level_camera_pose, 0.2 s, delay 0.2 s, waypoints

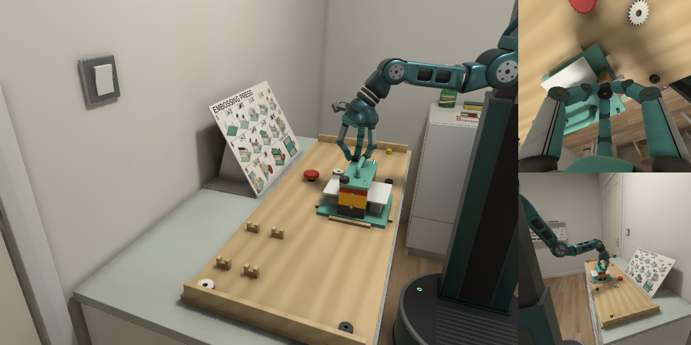R 270 393 966, -1 100 0, 99 1 11, 21, tips 0 -18 153, 17 10 152, -16 9 152. Base. Camera 528, 0 42 91, 100 1 0
R568598492499600500599501511021t500500500i500500500m500500500 B500500500

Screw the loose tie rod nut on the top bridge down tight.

R568598492500600500599500511028t500495499i505503500m495503499
